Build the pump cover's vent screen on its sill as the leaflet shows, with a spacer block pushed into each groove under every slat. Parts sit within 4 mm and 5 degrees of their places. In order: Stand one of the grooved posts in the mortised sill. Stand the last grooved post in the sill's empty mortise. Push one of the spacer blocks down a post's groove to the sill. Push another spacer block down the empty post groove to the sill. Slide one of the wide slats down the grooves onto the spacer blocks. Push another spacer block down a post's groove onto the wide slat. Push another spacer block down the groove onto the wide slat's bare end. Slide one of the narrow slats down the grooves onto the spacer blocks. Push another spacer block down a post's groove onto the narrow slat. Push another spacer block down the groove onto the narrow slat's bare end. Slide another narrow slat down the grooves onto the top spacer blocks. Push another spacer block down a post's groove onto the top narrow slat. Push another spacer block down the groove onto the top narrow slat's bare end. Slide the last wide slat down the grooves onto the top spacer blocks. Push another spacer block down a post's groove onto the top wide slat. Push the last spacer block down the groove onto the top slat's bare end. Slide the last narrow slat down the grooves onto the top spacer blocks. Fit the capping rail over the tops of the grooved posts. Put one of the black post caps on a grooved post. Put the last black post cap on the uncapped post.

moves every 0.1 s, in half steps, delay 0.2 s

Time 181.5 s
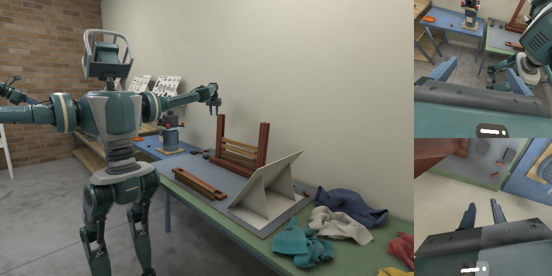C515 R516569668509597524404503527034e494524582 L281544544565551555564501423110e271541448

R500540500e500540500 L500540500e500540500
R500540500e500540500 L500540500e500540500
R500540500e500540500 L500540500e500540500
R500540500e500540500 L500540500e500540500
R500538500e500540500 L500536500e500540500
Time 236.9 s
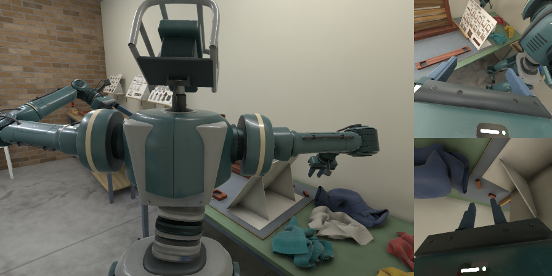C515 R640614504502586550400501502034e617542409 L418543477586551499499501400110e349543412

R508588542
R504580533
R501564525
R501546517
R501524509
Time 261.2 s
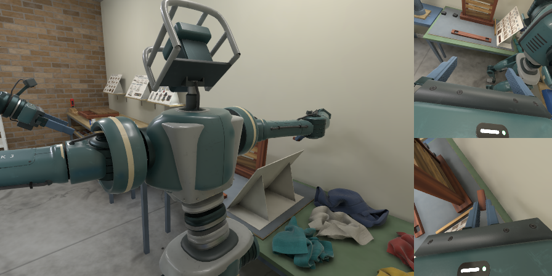C515 R635580559479576562594499533015e606542462 L390544426566551555564501423110e379543331

R438426544
R436432549
R435440555500496500500
R433448561500490500500
R433460561502486501500
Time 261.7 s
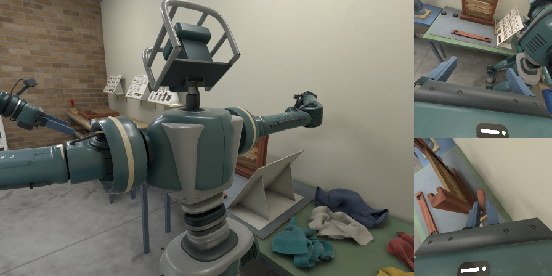C515 R618560571479575562594499534015e604532467 L390544426566551555564501423110e379543331

R435472559502482501500
R446484544500484500500
R461494530500488500500
R481496515
hold
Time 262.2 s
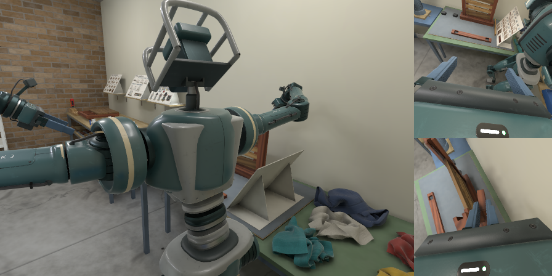C515 R602552585471576558589499546015e597529483 L390544426566551555564501423110e379543331

hold
hold
B505500500
B516500500
B531500500
B544500500
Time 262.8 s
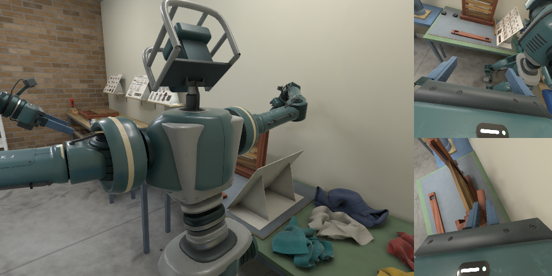C515 R600551587469575558588499548015e596530486 L389543426566551555564501423110e378543331

B552500500
B554500500
B549500499
B539500499
B524500500
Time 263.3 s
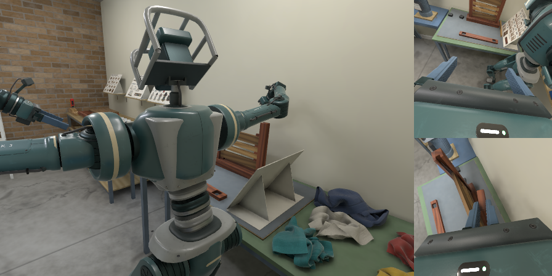C515 R584551604470575558588499548015e580530503 L374544443566551555564501423110e363543348

hold
hold
hold
hold
hold
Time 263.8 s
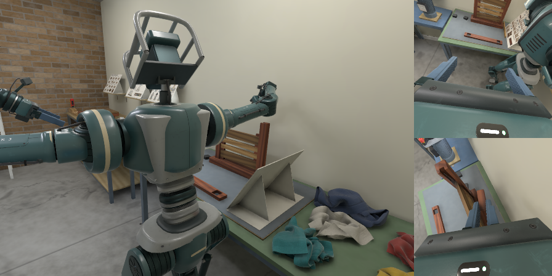C515 R577551612470575558588499548015e572530511 L366544452566551555564501423110e355543357

hold
hold
R477508506500496500500
R450516514500492500500
R429522520500486500500
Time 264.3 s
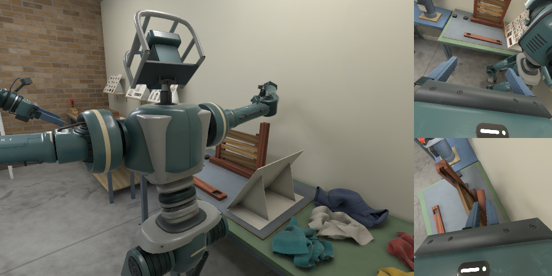C515 R577551612470575558588499548015e573530511 L366544452566551555564501423110e355543357

R419524523500482500500
R413526523500480500500
R413528523499480502500
R418524521499482502500
R430522518500486500500
